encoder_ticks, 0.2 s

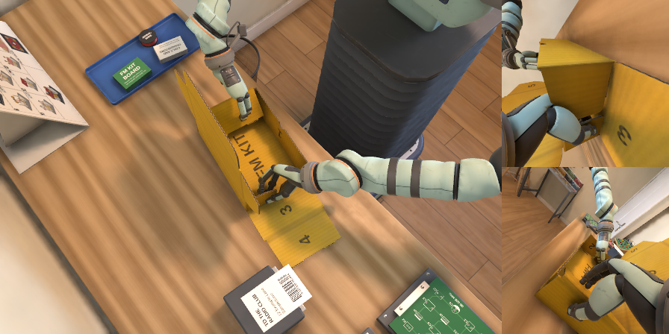R joints 42 37 -33 95 98 -81 -12, 485 -95 60, 3 9 -100, 24 97 9, 38, tips 12 12 105, 17 61 106, 3 64 106. L joints 62 50 -78 90 54 -17 -33, 578 104 28, 75 -2 -67, 7 100 5, 0, tips 13 -31 104, 17 -41 105, 4 -43 104. Torso joints 286. Base. Camera 816 345 979, -25 -31 -92, -76 65 -1
2524,2466,1674,3128,3163,1126,1908,38,12,12,105,17,61,106,3,64,106,2755,2616,1161,3073,2664,1852,1668,0,13,-31,104,17,-41,105,4,-43,104,286,0,0,2048

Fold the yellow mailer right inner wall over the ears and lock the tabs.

2538,2466,1645,3131,3128,1108,1933,30,13,21,104,17,58,105,3,61,105,2750,2615,1164,3071,2657,1853,1668,0,18,-55,93,16,-24,97,4,-36,100,285,0,0,2048
